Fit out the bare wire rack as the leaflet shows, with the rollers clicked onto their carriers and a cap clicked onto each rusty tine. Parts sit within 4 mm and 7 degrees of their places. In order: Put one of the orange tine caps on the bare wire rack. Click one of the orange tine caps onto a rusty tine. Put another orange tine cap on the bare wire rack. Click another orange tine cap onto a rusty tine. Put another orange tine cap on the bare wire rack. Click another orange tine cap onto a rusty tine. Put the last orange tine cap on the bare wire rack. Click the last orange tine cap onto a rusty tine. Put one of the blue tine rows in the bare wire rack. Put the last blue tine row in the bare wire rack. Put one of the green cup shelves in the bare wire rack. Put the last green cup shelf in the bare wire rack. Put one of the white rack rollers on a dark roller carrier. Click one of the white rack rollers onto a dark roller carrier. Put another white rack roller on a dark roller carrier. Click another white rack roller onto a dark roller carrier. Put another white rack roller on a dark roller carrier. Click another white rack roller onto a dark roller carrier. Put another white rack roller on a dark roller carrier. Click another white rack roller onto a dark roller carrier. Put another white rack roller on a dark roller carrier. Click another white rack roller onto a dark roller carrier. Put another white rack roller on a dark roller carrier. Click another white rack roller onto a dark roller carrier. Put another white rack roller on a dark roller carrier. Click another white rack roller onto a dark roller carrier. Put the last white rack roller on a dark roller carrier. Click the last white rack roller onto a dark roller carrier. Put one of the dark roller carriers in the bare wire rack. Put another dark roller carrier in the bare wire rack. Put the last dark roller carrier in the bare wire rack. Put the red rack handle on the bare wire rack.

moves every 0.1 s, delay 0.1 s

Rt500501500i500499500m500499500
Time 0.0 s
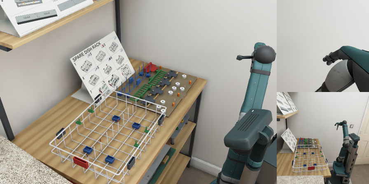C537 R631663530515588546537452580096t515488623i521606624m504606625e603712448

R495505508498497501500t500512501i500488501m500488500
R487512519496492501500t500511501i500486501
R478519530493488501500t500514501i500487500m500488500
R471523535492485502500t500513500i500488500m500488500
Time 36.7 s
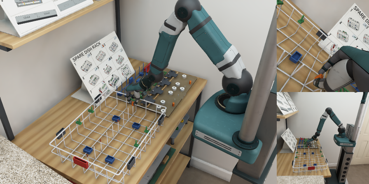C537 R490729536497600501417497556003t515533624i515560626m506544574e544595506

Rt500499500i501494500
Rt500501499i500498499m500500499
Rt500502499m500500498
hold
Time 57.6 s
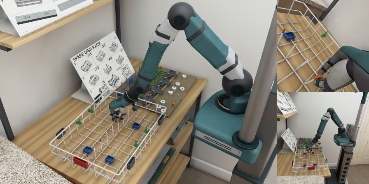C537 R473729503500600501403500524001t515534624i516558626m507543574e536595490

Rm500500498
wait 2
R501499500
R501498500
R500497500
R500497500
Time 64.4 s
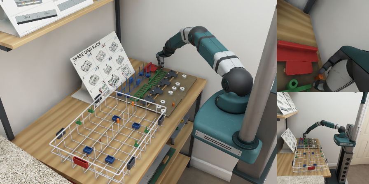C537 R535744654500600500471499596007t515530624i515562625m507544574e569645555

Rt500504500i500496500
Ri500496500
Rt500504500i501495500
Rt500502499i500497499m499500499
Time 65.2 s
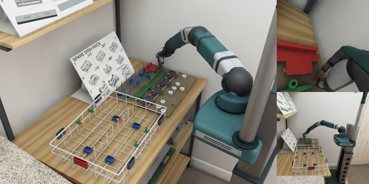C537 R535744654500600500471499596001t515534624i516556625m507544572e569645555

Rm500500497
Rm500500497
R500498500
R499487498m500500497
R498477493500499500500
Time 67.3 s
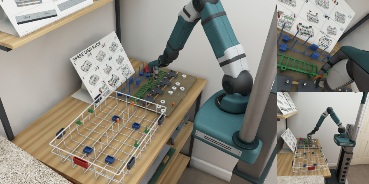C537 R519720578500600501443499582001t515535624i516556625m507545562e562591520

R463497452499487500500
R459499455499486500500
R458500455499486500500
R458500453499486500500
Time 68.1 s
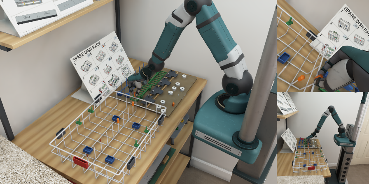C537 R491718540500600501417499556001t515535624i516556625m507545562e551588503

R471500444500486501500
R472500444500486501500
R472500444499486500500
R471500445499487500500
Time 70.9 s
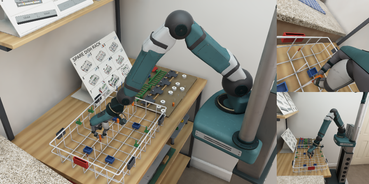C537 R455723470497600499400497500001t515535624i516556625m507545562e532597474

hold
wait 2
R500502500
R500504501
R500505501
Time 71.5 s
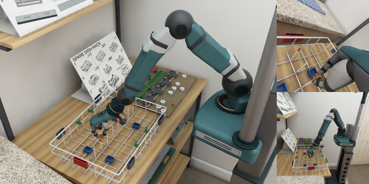C537 R455723470497600499400497500001t515535624i516556625m507545562e532597474

R500504500
R500504500
R500504500
hold
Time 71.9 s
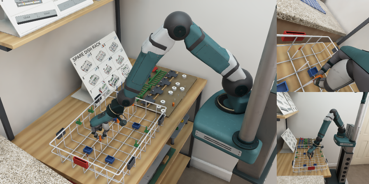C537 R455725470497600499400497500001t515535624i516556625m507545562e531598474

hold
hold
R500503500
R500506500
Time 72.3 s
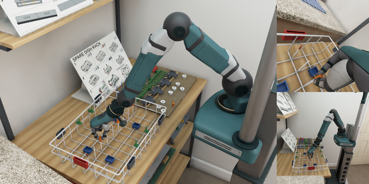C537 R455726470497600499400497500001t515535624i516556625m507545562e531598474

R500507500
R500505500
hold
hold
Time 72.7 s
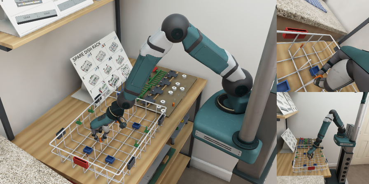C537 R455728470497600499400497500001t515535624i516556625m507545562e529600474

hold
Rt501504499i501496499
Rt500501500i500499500
R500500500500500499500t500498500i500502500
Rt500496500i499504500
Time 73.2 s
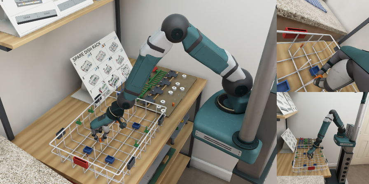C537 R455728470497600499400497500002t515534624i516557626m507545562e529600474

hold
Ri499504500m500500501
Rm500500502
Rm500499507
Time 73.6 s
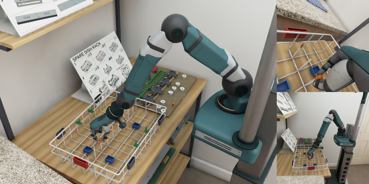C537 R455728470498600499400498500007t515531624i515561626m507545562e529600474

Rm500499505
R500499500m500499507
R501494501500501502500m499501504
R502487502500501505500m499501503
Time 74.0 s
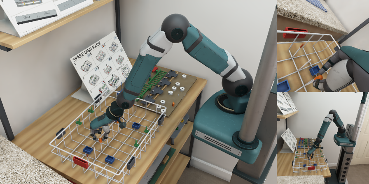C537 R455728470498600499400498500007t515531624i515563626m507544570e529600474

R503487502500500505500m500500502
R501492500500500503500m500500502
hold
Rm500500501
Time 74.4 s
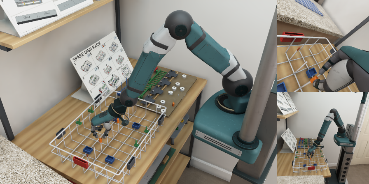C537 R455724470492600499400492501008t515530624i515563626m506544573e532597474

Rm500499501
Rt500505500i501494500
hold
Ri501493500
Rt500504500i501493500
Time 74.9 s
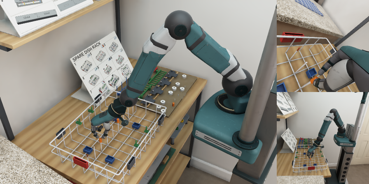C537 R455724470492600499400492501002t515534624i516559626m506543574e532597474

Rt500504500i501494499
Rt500504500
Rt500504500
Rt500505500i500499500
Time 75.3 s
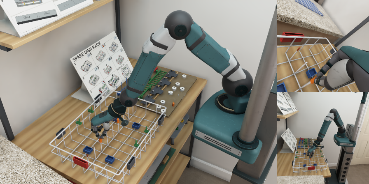C537 R455724470492600499400492501000t515538624i517551625m506543574e532597474

Rt500503499i500498499
Rt501514495i502485495m500500498
R500501501t500508497i501491497m500500497
R500502501t501504499i501496499m500500497
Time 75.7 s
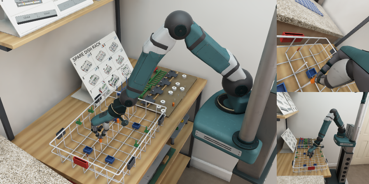C537 R455724470492600499400492501000t515540625i517552625m506543574e532597474

R500504500t501504499m500500497
R501505500t500503499i500501500
R501506500t500504499m500500501
R501508500t501510497i501493497m500500501
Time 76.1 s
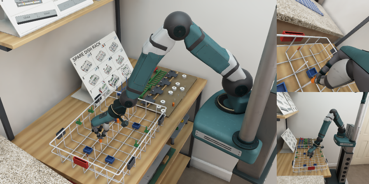C537 R455725470492600499400492501000t515539625i517550625m506543570e531598474

R500509500
Rt501511497
R501506500i501494498
R501502500
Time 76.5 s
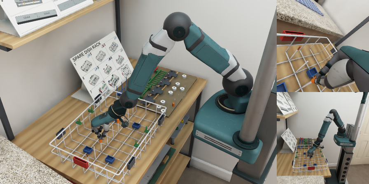C537 R455726470492600499400492501000t514538625i517548624m506543571e530599474

R501499500
R501497500
R500496500
Rt501505499i499500500
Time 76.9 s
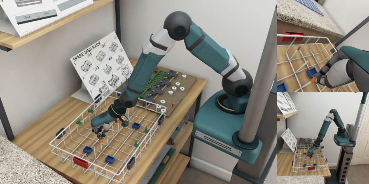C537 R455725470492600499400492501000t514539625i517549625m506543571e531598474

Rt501505499i500499500m500500501
Rt501509498i501496499m500500502
Rt502512496i502490496m500500501
Rm500500499
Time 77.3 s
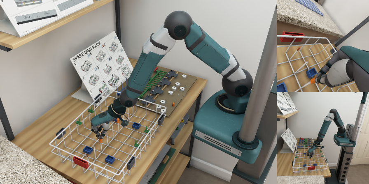C537 R455724470492600499400492501000t514541625i517551626m506543572e531598474

Rt501504499i500498499
Rt501503499i499501500m500500501
hold
Rt501504499i500502501m500500502
Rt501504499
Rm500500501
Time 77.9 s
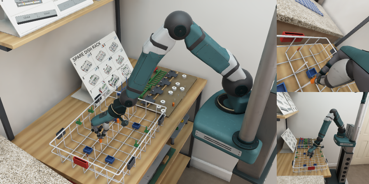C537 R455724470492600499400492501000t514539625i517550625m506543573e531598474

Rt501507498i501496499m500500499
R500500500500500499500t501506498i500496499m500500499
R500499501500500496500t501500499i500501500
R500498501500500495500t501492500i499510501m500500501
Rt501489499i499514500m500500502
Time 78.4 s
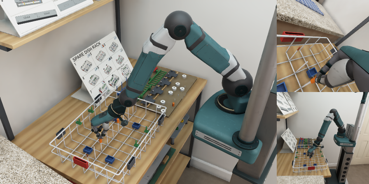C537 R455724470494600499400494501000t514540625i517551626m506543572e531597474

Ri498515501
R500500500i499507498
R500501500t500498500
R500504500
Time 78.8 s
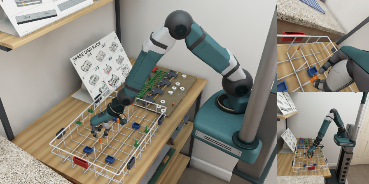C537 R455724470497600499400497501009t515530624i516564626m506543574e532597474

R500506500
R500508500
R500508500
R500508500
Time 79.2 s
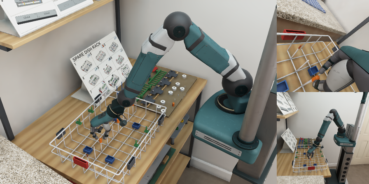C537 R455726470497600499400497501009t515529624i516564625m506543574e530599474

R501507500
hold
hold
hold
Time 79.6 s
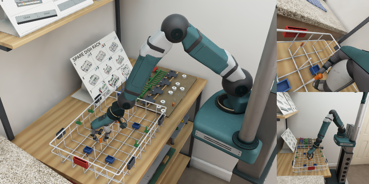C537 R456729470497600499400497501009t515529624i516564625m506543574e529600474

Rt500504500i500497500
hold
Rt500504500i500497500
Rt500503500i500497500
Rt500503500i500497500
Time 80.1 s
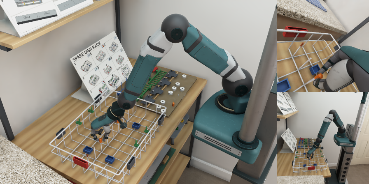C537 R456729470497600499400497501004t515533624i516561625m506543574e529600474

Rt500503500i500497500
Rt500503500i500501500
R500500500t500499500i500499500
Rt500500499i500498499m500500499
Ri500497499m500500498
Rt500501500
Rm500500498
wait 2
R500499500
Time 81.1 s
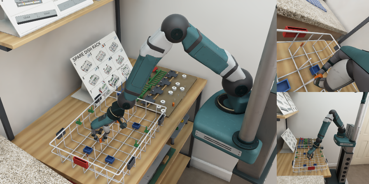C537 R455729470497600499400497501001t515535624i516559625m506544572e529600474

R500498500
R500497500
R500497501
Rt500502499
hold
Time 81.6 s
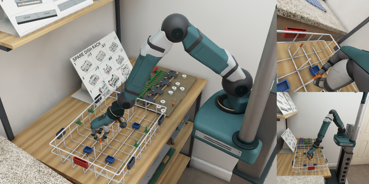C537 R455728470497600499400497501002t515535624i516559625m506544572e529600474

R501499500
Rt500502500
Rt500501500i500499500
Rt501500500
Rt500498500i500501500
Rt500496500i500503500
Rt500495500i500504500
hold
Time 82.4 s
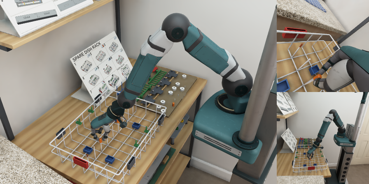C537 R455728470497600499400497501005t515532624i516561625m506544572e530600474

Rm500500501
Rt500498500i500502500m500500502
hold
hold
Rm500500501
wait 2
R501488505500501499500i499500500
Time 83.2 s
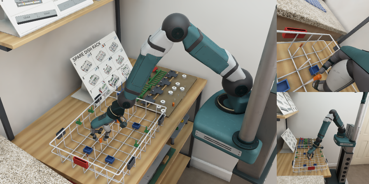C537 R455728470497600499400497501011t515528624i516565625m506544574e530600474

R503477512500503499500
R509479527500506500500
R514489541500509500500
R517495548500510499500
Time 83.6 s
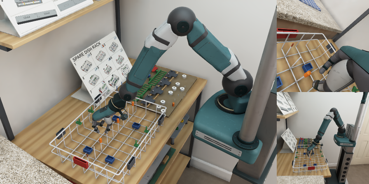C537 R458721478498600499400498507011t515528624i515565625m506544574e534595477

R520496549500510499500
R523496549501511499500
R525496549500511499500
R526496548500511499500
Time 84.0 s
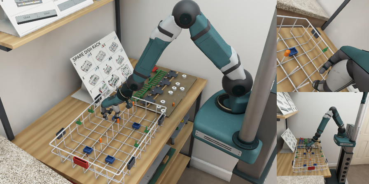C537 R466719497499600499402499522011t515528624i515565625m506544574e539591485

R528496547501511500500
R531496545501511500500
R533496544500511499500
R534496542500511499500
